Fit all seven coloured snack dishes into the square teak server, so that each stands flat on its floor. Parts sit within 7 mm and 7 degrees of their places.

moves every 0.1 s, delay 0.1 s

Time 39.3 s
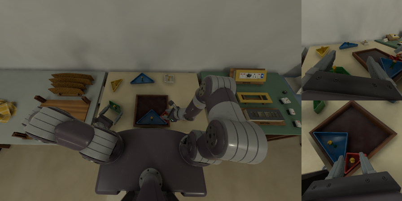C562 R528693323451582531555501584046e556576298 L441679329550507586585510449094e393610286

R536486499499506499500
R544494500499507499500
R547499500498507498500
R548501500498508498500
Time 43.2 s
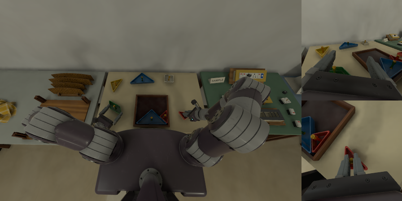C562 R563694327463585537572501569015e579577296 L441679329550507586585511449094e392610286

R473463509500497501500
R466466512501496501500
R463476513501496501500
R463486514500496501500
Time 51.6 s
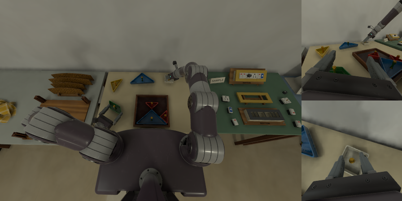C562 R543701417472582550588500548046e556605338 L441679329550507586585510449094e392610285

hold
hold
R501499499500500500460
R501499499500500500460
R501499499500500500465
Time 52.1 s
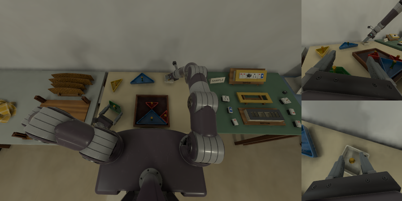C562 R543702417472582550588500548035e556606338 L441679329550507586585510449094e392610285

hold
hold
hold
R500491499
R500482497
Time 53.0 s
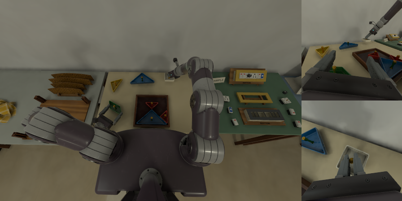C562 R541688411469582549585500553015e556593336 L441679329550507586585510449094e392610285

R486476458499487500500
R486487458499487501500
R486495458500486501500
R486498458500486500500
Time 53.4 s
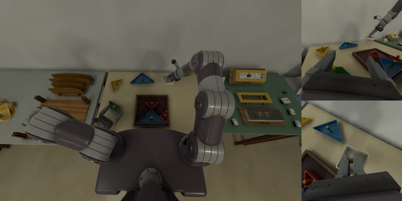C562 R535680394461582542574500568015e556578328 L441679329550507586585510449094e393610285

R486499457499487500500
R486500456499487501500
R486500457500487501500
R486500457500487500500
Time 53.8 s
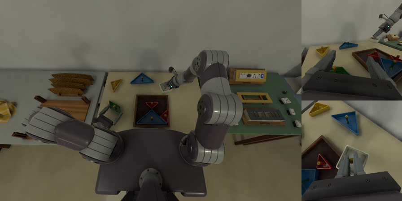C562 R529680376453582534559500581015e555573322 L441679329550507586585510449094e393610285

R486500457499486500500
R487500457499486501500
R487500457500487501500
R487500457500487500500
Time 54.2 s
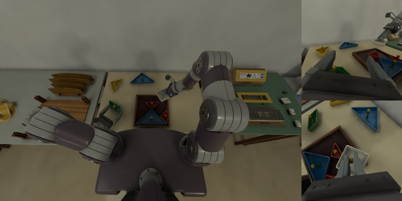C562 R523680358448582524542500591015e553569317 L441679329550507586585510449094e393610286

R487505458499487500500
R488510462499488501500
R491517472500491501500
R496521483500495500500
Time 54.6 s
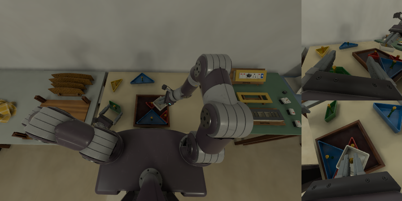C562 R517684340444581514524501597015e551570313 L441679329550507586585510449094e393610286

R499518492
R500512497500499500500
R501507498
R501503499
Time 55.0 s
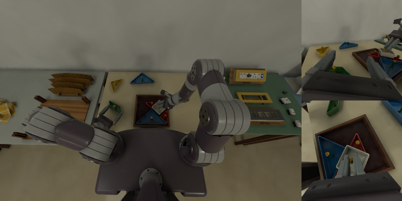C562 R516690338443582512522501598015e550575315 L441679329550507586585510449094e393610286

R501501499
hold
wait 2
R502499499
R503500499
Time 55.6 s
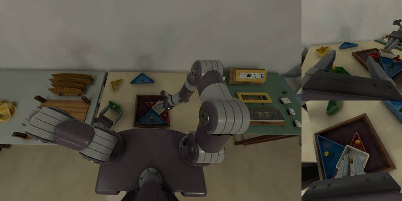C562 R516691338444582512522501598015e550576315 L441679329550507586585510449094e393610286

R503502499
R502504499
R501504499
R501504499
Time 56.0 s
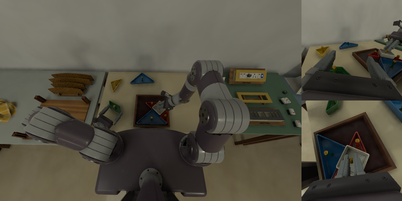C562 R517692338443582512522501598015e551577316 L441679329550507586585510449094e393610286

R501505499
R501505499
R501504499
R501504499
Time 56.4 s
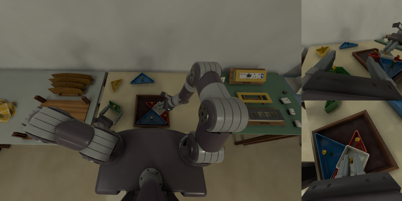C562 R517695338443582512522501598015e551580317 L441679329550507586585510449094e393610286

R501505499
R501505500
R501504500
R501504499
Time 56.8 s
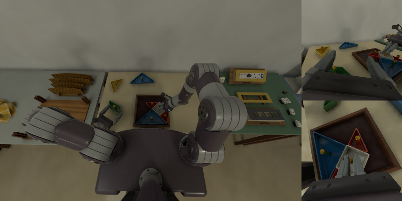C562 R517697338443582512522501598015e551582317 L441679329550507586585510449094e393610286

R500504499
R500503499500500499531
R501501499
hold
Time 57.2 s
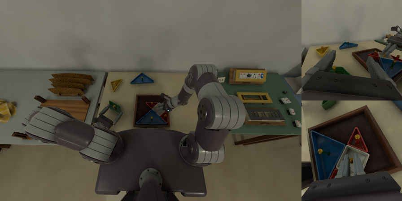C562 R517699338444582512522501598019e550584318 L441679329550507586585510449094e393610286

hold
hold
hold
R501491499 L499500498497500502460
R502482499 L497500496493499504460
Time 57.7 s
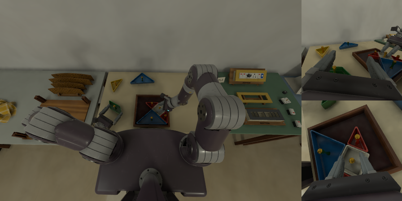C562 R517698338444582512522501598046e550582317 L441680329550510586585510449087e392609285

R506473498500501501500 L495500494490498505460
R514466497500502501500 L494501493487498506490
R527468495500503500500 L493501492485498507500
R539474494500505500540 L492501492485498508500
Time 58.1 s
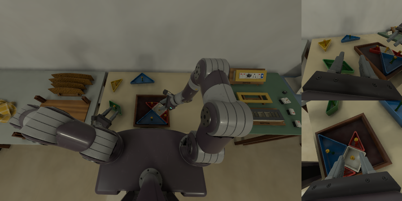C562 R522687337444582514524500597046e553574314 L439680327546527584586509450046e393601284

R546481494499506500540 L492501492484498508500
R549486493499506500540 L492501491484498508500
R549488493500506500510 L491502491484498508500
R549489493500506499500 L491502491483498508500
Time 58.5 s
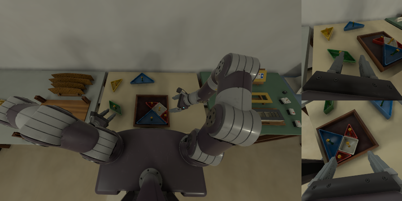C562 R541678335445582518533501594094e565565307 L434681323538551577587507451046e396587283

R549489493499506499500 L491501490483498508500
R549489492499506500500e524494481 L490501490483498508500e526469505
R549489493499506500500e512498486 L490500490483498508500e526471506
R545490493499506499500e509499488 L490500490483497507500e523474508
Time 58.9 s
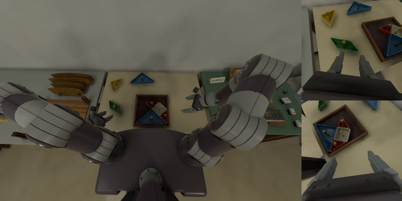C562 R562672332447582523542501591094e578560300 L429681319528573562588506453046e404572286

R533492495500505499500 L490500490483497507500
R519496497 L489501490483498507500
R510498498500501500500 L489500489483498507500
R506498499 L489500489483497507500
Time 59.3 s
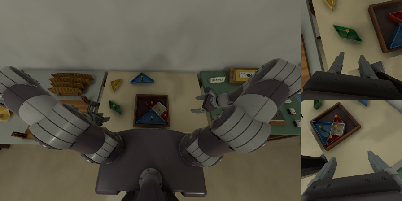C562 R574669330449582526547501588094e584560294 L424681314516591539590503456046e416559291

L490499489483497507500
L489499489483498507500
L489499490484498507500
L488499492484497506500
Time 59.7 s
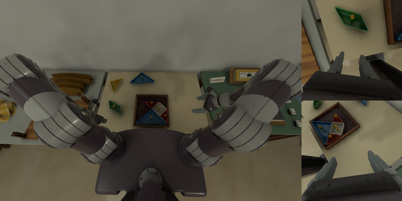C562 R575669330449582526547501588094e584559294 L420680310506598518591502459046e421556294

L487498500486497505500
L485498508489498504500
Re504497505 L485499516493498503500e495499515
L485500520
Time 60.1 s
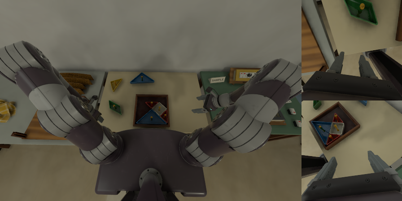C562 R575669330449582526547501588094e584559293 L414680311499600499593501462046e421554303

L486499524498499501500
L485499529499498500500
L482500536501498500500
L487502537504498499500
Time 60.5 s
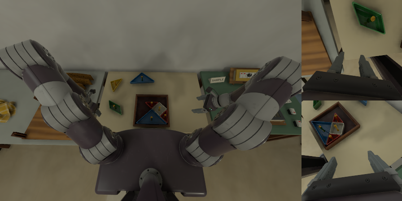C562 R575669330449582526547501588094e585559295 L408680323498600497594500465046e421556308

L496504532507498498500
L505505523508498498500
L512505512509499498500
L514504506509499498500
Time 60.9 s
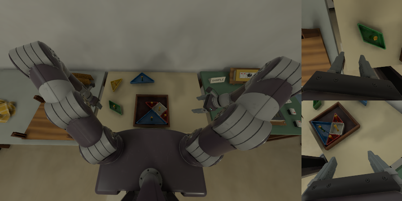C562 R575669330449582526547501588094e585559294 L409682336502600508594500467046e421560312

L513503504508499498500
L515504503508499497500e506506493
L518506503510499496500e503505498
L520506504511499496500
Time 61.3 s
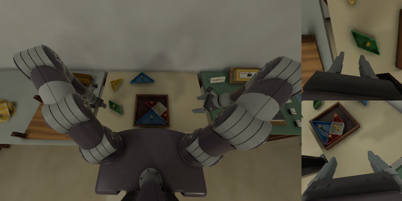C562 R575669330449582526547501588094e585558294 L415684338506598518595500468046e423561311

L522507505512498497500
L526507505514498496500
L526506504513499496500
L520505503510499497500
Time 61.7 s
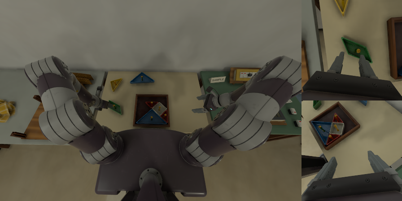C562 R575668330449582526547501588094e585558294 L425687341510593536596501471046e428566305

L512503502507499498500e505508496
L507502501504500498500
L504501500502500499500
hold
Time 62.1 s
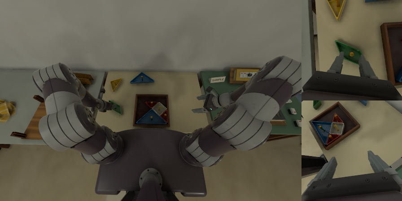C562 R575669330449582526547501588094e585558294 L430689342512589544596501472046e431570303

hold
hold
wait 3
R499500499 L500499498
hold
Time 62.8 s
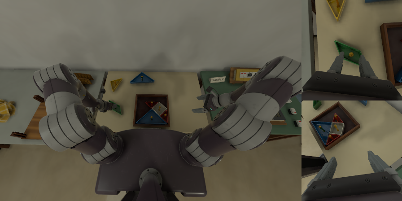C562 R575669330449582526547501588094e585558294 L430689342512589545596501472046e431570302

R499499499
hold
hold
L501507504501500499500
L501515508
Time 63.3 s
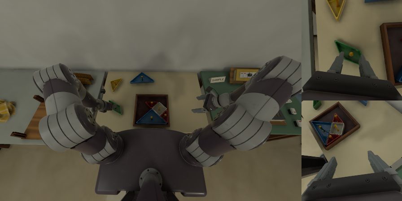C562 R575669330449582526547501588094e584558294 L430689342512588545596501472046e431570302

L501518507
L501517505
L501513503
L501507500
